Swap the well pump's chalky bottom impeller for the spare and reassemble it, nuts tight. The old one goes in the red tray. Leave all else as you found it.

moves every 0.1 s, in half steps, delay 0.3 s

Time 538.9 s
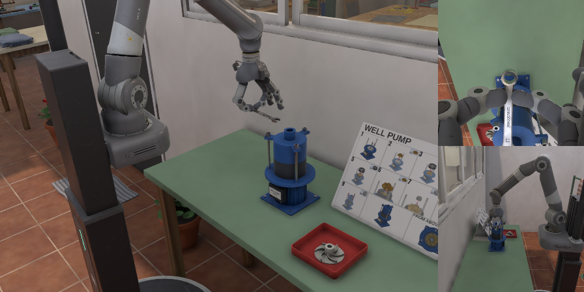C527 R515653609501600497582501557004t500483658i530595676m500510660r470595676e439521588

R479532493498488502500
R493528497
R498522500
R498512500500500500500
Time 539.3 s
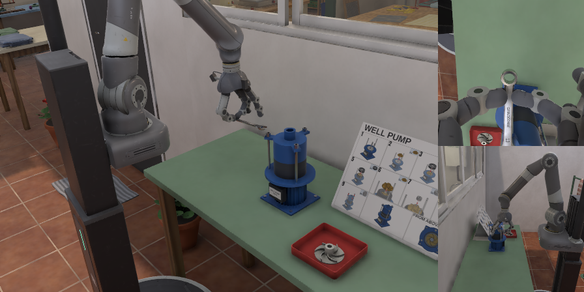C527 R502661605501600497570502572004t500483658i530595676m500510660r470595676e437520585

hold
hold
R502498500
hold
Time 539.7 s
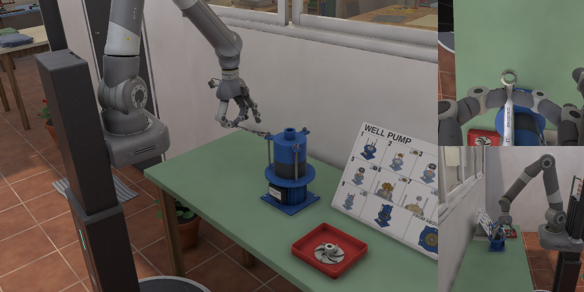C527 R501664605501600496569502572004t500483658i530595676m500510660r470595676e439521587

R507498503500506500500
R511498508500510500500
hold
hold
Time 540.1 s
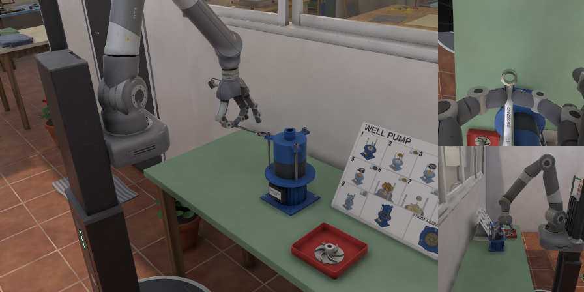C527 R503663606501600497572502570004t500483658i530595676m500510660r470595676e439521587

hold
R500500500
hold
R502500500
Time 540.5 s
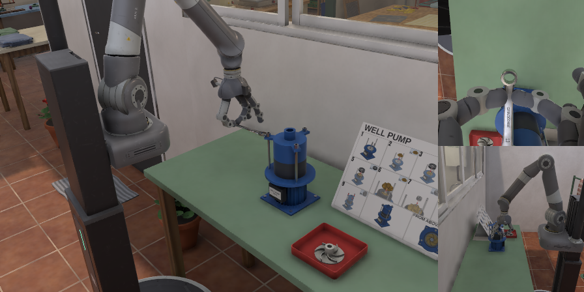C527 R503663606500600497573502569004t500483658i530595676m500510660r470595676e439521588

R504498499
R506500499500502500500
R506500499
R504500497500498500500
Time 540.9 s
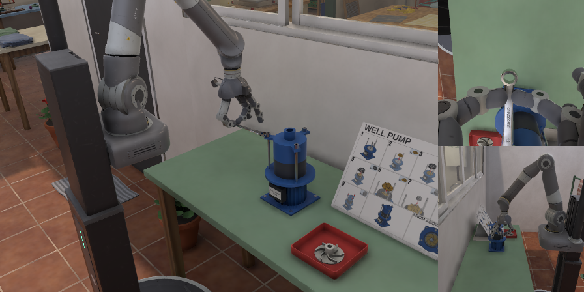C527 R504663606500600497573502569004t500483658i530595676m500510660r470595676e440521589

R499498492500496498500
R492498487500492498500
R488500484500484500500
R485500478498480500500
